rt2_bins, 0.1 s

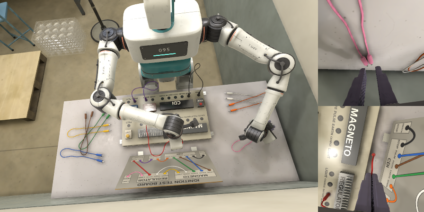R 495 10 158, 0 0 -100, 100 8 0, 1. L 437 532 47, -29 67 -68, -92 -39 0, 21. Base. Camera 653 -1 1017, -37 -6 -93, 6 99 -9

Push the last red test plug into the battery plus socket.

0 126 132 143 128 128 128 255 128 128 128 128 128 128 212 128 128 128
